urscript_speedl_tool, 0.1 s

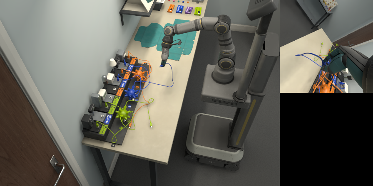R 70 1270 1292, -13 99 4, -29 0 -96, 1, tips 7 30 104, 14 49 106, 5 38 54. Base. Camera 1491, -5 77 64, 100 7 0

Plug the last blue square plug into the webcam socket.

speedl(in_tool([-0.004, 0.007, 0.003, 0.00, 0.00, 0.00]), a=5)
rq_move(255)
set_thumb([0.000, 0.000, 0.000])
set_index([0.000, 0.000, 0.000])
set_middle([0.000, 0.000, 0.000])
set_base([0.069, 0.115, 0.00])
